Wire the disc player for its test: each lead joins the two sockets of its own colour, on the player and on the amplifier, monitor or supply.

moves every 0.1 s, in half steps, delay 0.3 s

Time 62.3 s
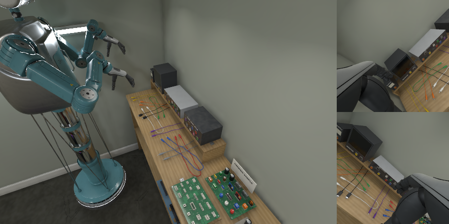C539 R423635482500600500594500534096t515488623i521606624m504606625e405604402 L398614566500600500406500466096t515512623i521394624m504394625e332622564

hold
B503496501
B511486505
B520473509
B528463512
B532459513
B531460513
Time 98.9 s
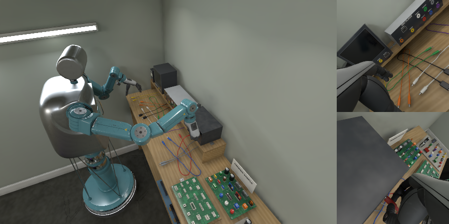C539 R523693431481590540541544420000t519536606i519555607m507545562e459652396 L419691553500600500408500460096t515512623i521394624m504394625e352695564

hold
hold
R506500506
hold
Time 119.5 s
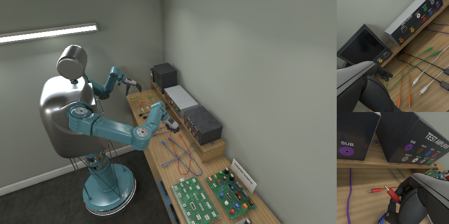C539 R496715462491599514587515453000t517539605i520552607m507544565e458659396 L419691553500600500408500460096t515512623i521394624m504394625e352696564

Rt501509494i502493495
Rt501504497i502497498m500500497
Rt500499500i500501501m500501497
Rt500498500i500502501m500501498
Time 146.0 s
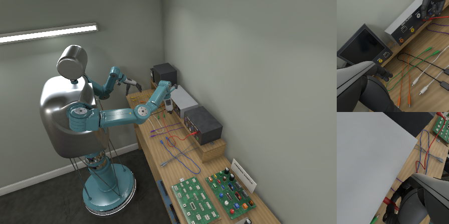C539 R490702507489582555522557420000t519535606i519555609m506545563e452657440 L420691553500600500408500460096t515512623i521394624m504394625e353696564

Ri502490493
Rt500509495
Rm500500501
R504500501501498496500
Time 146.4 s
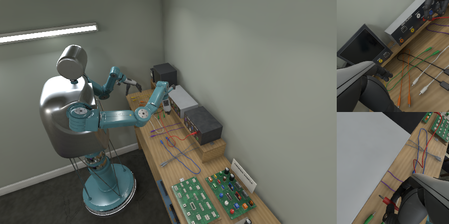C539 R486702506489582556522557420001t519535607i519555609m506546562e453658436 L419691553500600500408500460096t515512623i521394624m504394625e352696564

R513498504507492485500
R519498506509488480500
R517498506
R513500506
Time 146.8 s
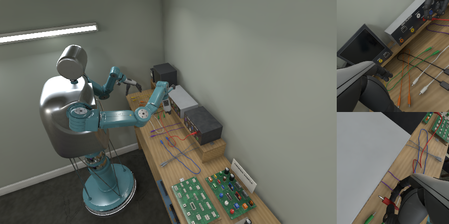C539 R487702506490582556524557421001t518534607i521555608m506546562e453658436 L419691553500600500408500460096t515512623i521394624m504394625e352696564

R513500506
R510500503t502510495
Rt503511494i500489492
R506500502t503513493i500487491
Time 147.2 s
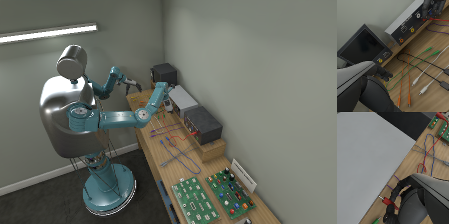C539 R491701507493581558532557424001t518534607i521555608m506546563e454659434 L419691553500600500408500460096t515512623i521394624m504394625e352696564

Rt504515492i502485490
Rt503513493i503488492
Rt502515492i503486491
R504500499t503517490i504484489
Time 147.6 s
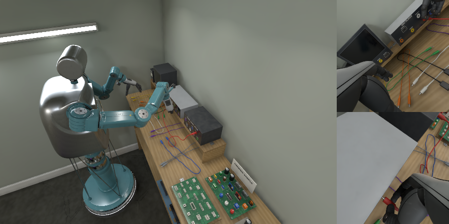C539 R491701508493581558532557424001t519534606i519555608m506546563e454658435 L419691553500600500408500460096t515512623i521394624m504394625e352696564

R510500503t502519489i504483487
R513500504t503521487i505481485
R515500505
R517500506
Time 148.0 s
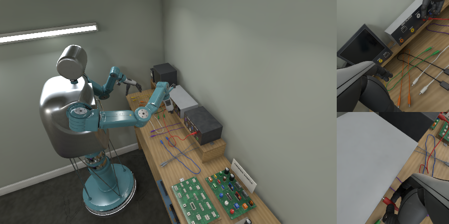C539 R492701508493581558532557424001t519534606i519555608m506546563e454658435 L419691553500600500408500460096t515512623i521394624m504394625e352696564

R519500506
R519500506
hold
hold
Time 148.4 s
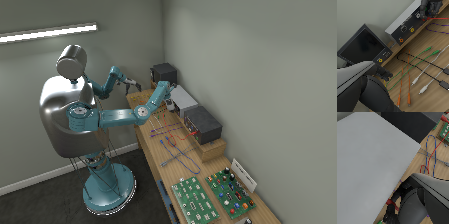C539 R494701508493581558532557424000t518535606i519555608m506546563e453657437 L419690553500600500408500460096t515512623i521394624m504394625e352696564

hold
R504500501t503516491i503485489
R500500500t501506498i501494497
R498500499t500499500i500501500
Rt500498500
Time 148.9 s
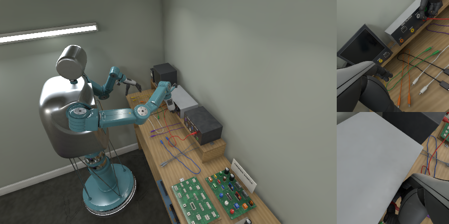C539 R494701509493581558532557424000t517535606i519555608m506546563e453656438 L419690553500600500408500460096t515512623i521394624m504394625e352696564

Rt500498500i500502500
R499500502t500497500i500502500
R497492495t500494500i499507500m500499502
R492484485t499492501i498511499m500498506
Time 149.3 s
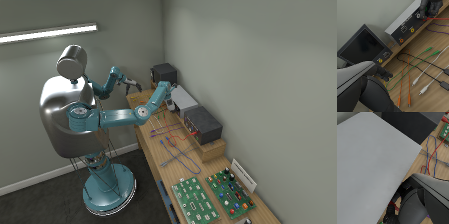C539 R494701508494581558532557424002t517534606i519556609m506546563e453657437 L419691553500600500408500460096t515512623i521394624m504394625e353696564

R485482476498496499500t500496500i499508499m500498507
R478484472496490499500t500501500m500499507e514502463
R473486460493474496500i500499500m500500506e521492448
R471490446487458494500t500502500i500499500e521488435
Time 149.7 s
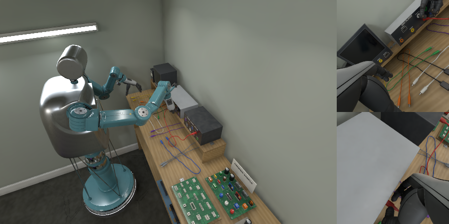C539 R494700507493581558532557424011t517528606i518562608m506544565e454657436 L419691553500600500408500460096t515512623i521394624m504394625e352696564

R476498431483440488500e519492424
R482510420482430484500m500500501e515500410
R489524410483422480500m500500501e509504394
R496536404485416476500
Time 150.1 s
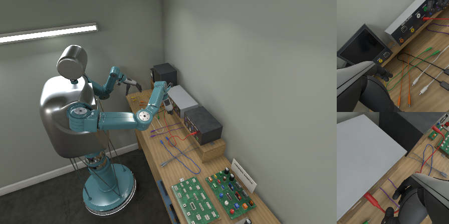C539 R488697499487584552547552428011t517528606i517566608m506543573e458656425 L419691553500600500408500460096t515512623i521394624m504394625e353696564

R500548403490412472500
R503556408495412471500
R501564418499416470500
R499566432503420472500
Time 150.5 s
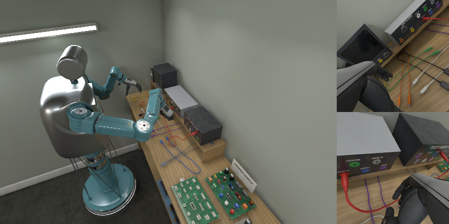C539 R485701480477592531585534460011t517528607i517566608m506543574e459656404 L419691553500600500408500460096t515512623i521394624m504394625e353696564

R496564448508426475500
R493558462509434480500
R493546477509452486500
R494536487507468492500
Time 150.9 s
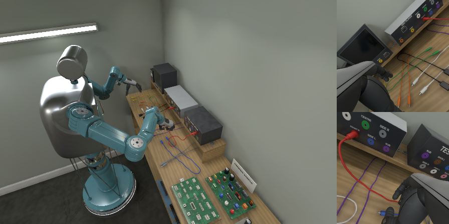C539 R485714462484597517598513517011t517528607i517566608m506543574e452659378 L419691553500600500408500460096t515512623i521394624m504394625e353696564

R495520496506484496500
hold
R500500500500500500500
hold
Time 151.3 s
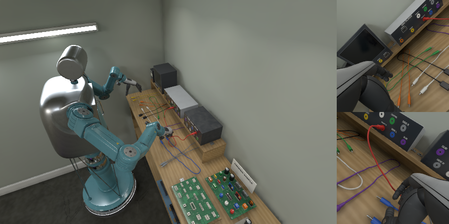C539 R484724456488598517585501552011t517528607i517566608m506543574e446660368 L419691553500600500408500460096t515512623i521394624m504394625e353696564

hold
R517514514496502505500
R530528524495504509500
R527534521496504507500
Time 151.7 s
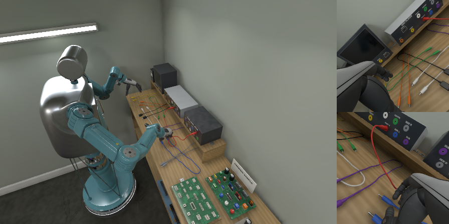C539 R484725456489598517584500554011t517528607i517566608m506543574e445660367 L419691553500600500408500460096t515512623i521394624m504394625e353696564

R511532510
R502524501
R500516500500500500500t500503500i500497500
Rt501505500i501495500
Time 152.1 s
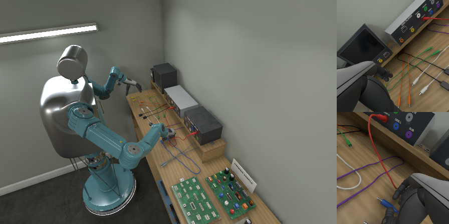C539 R488731460485598515585505552011t517528607i517566608m506543574e448663373 L420691554500600500408500460096t515512623i521394624m504394625e353696564

hold
R498504499t500503500i500496501
Ri500496501
Rt500501500i500496501
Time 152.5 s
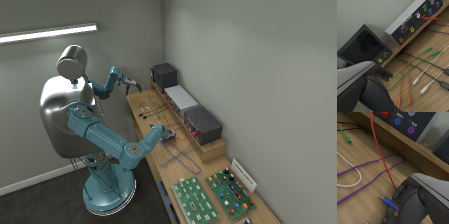C539 R489733460485598515585505552006t518531607i518562607m506543574e448664375 L419691553500600500408500460096t515512623i521394624m504394625e353696564

Rt500502500i501495500
Rt500500499i500497500
Rt501507496i502493496m500500499
Rt502515491i503486491m500500497
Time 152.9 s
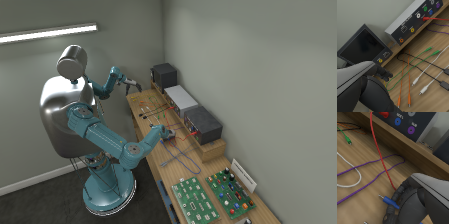C539 R489733460485598515585505552002t518534607i518558608m506543574e448664375 L419691553500600500408500460096t515512623i521394624m504394625e353696564

Rt503521487i504482487
Rm500500497
Rt502519489i504482489m500500497
Rm500500497
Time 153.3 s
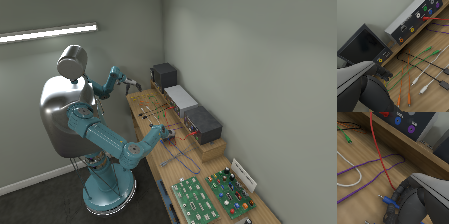C539 R488733460485598515585505552000t518535605i519556607m506543572e448664375 L419691553500600500408500460096t515512623i521394624m504394625e353696564

Rt502519489m500500497
R500504500m500500497
R500502500
R500488500t502520488i504481487m500500497
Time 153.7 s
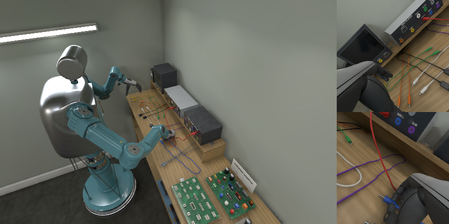C539 R488733460485598515585505552000t518536605i519556607m507544569e448664375 L419691553500600500408500460096t515512623i521394624m504394625e353696564

R502470501
R506442502500502500500t502518489i504482488m500500497
R509420499500508500500t502515492i503485491e508462490
R514396496500524500500t501511495i502489494m500501498e509456490
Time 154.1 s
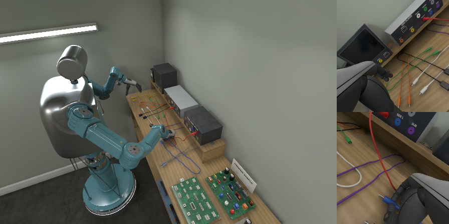C539 R488732460485598515585505552000t518536606i519556608m507544565e448664375 L419691553500600500408500460096t515512623i521394624m504394625e353696564

R520380492499542502500t501509496i502490495e512456495
R525372483499558502500t501510495i502489494m500502499e514458502
R528370473499568502500t501513493i502487492m500501500e516458509
R529382461499576502500t502515492i503486491e517460514
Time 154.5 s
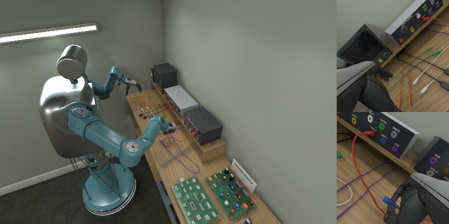C539 R491714459487598517591505542000t518536606i519556608m507544563e450657373 L419691553500600500408500460096t515512623i521394624m504394625e352695564

R531400451499582502500t502517490i503484489e517464520
R531430443499586502500t503519489i503482488e515474524
R531460438499586502500t503520487i504481486e513484523
R527494442499584502500
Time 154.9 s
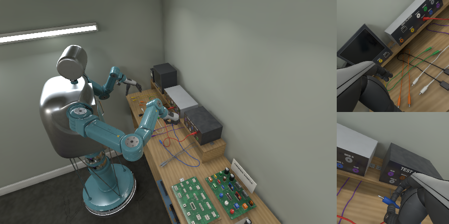C539 R497688453495597522600507493000t517536606i519556608m507545562e453649374 L419691553500600500408500460096t515512623i521394624m504394625e353696564

R527518450499582502500
R523540463499574502500
R520550477497566501500e513508538
R518550489498552499500e511504537
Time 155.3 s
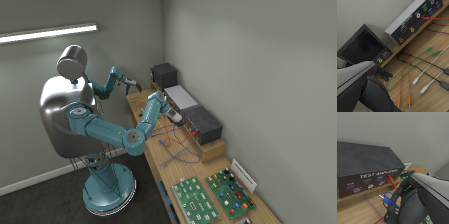C539 R503682441507597522577508437000t518536606i519556608m507545562e455645378 L419691553500600500408500460096t515512623i521394624m504394625e353696564

R517542499500536500500e508508532
R527528509500518500500
R539512517t503518489i504482488
R535500516t502515492i503485491m500500499
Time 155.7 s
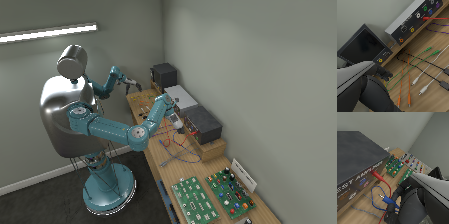C539 R508691436515597517544509410000t518536606i519556608m507545562e458647385 L419691553500600500408500460096t515512623i521394624m504394625e353696564

R522498509t502513493i503487492
R511500504i503487492
Rt501509495i502490494
hold
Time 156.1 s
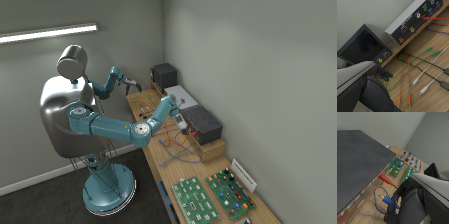C539 R514693439515598516539508408000t518536606i519556608m507545562e459648392 L419691553500600500408500460096t515512623i521394624m504394625e353696564

Rm500500501
hold
R504498501500504500500
R511496506500510500500
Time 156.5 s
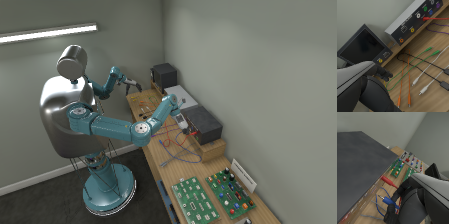C539 R515694439516598516539508408000t517536606i519556608m507545562e460648393 L419691553500600500408500460096t515512623i521394624m504394625e353696564

R516496509501512498500
R515500507
R513500504
R511500504
R509500505
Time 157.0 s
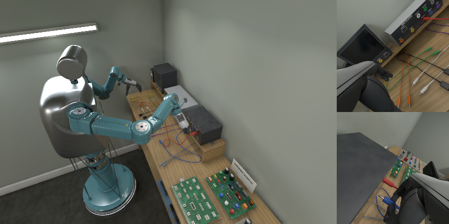C539 R517693440517597515534509406000t517536606i519556608m507545562e460648396 L419691553500600500408500460096t515512623i521394624m504394625e353696564

hold
hold
Rt502511495i502489494
Rt502510495i502490494
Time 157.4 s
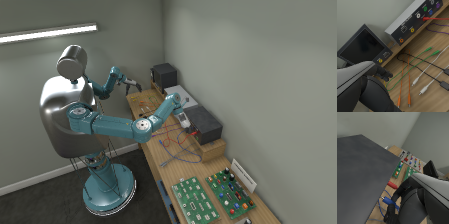C539 R519693441517597515533508406000t517536606i519556608m507545562e461648399 L419691553500600500408500460096t515512623i521394624m504394625e353696564

R502500501
R508500502t502512494i503488493
R513500506t502514492i503487491
R514500509t502516491i503485490
R514500509t503518490i504483489
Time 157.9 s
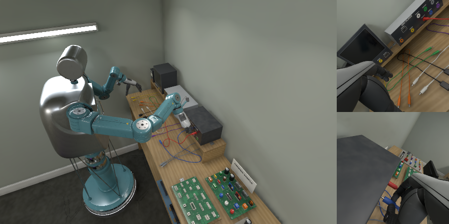C539 R519693441517597515533508406000t518535606i519556608m507545562e461648399 L419691553500600500408500460096t515512623i521394624m504394625e353696564

R515498511t503519488i504482487
R517498512t504520487i504481486
R514500509t504520488
hold
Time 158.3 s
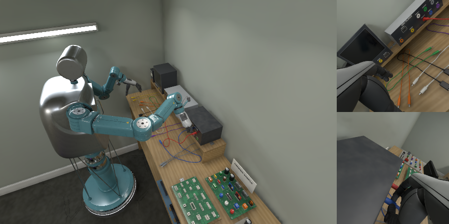C539 R521693442517597515533508406000t517536606i519556608m507545562e461648401 L419691553500600500408500460096t515512623i521394624m504394625e353696564

hold
hold
R505498504500500500500t503510495i502489494
R499498502t501500500i500499500
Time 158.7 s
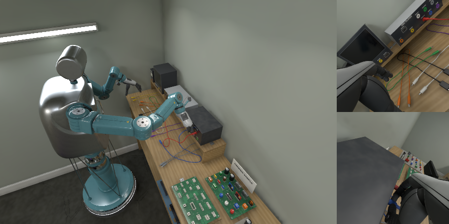C539 R522693442517597515533508406000t516537606i519556608m507545562e461648403 L419690553500600500408500460096t515512623i521394624m504394625e353696564

R497500501t500499500i500501500
Rt500498500i500501500
Rt500498500i500501499
R498498499t500497500i500502499
R494490498t500492502i499508499m500499504
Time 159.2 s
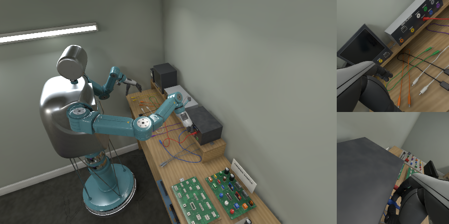C539 R522693442517597515533508406002t516535606i518558609m507545562e461648402 L419691553500600500408500460096t515512623i521394624m504394625e353696564

R489480494t501495501i499509499m500498507
R478478489500498500500t501497500i499506500m500498508
R466482487500492500500i500501500m500499507e496490461
R454490487498474499500m500500505
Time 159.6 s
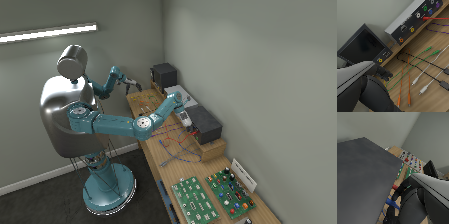C539 R521692442517597515533508406009t516530607i518563608m507545564e461647401 L419691553500600500408500460096t515512623i521394624m504394625e353696564

R442494490498456499500t501500500
R432508497497440501500
R424520507498430499500
R419540516496422499500m500500501
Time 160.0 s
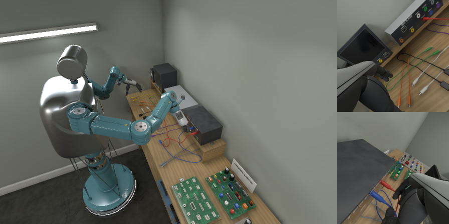C539 R513688440516597516545507411011t517528606i517566608m507543573e460646393 L419691553500600500408500460096t515512623i521394624m504394625e352696564

R419556524497416497500e467510433
R421572529499412497500e465512438
R422580531499412497500e465518446
R430584528501416498500e466520455
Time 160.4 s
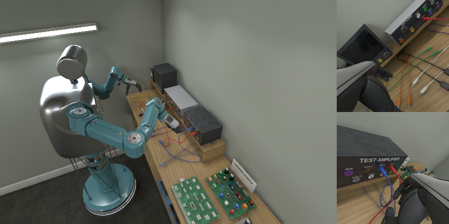C539 R497694442508598520583504445011t517528607i518566608m507543574e454648377 L419691553500600500408500460096t515512623i521394624m504394625e352696564

R436584521501418498500e469516460
R447578514501426498500e473512466
R458568507503436499500
R470554501503452499500
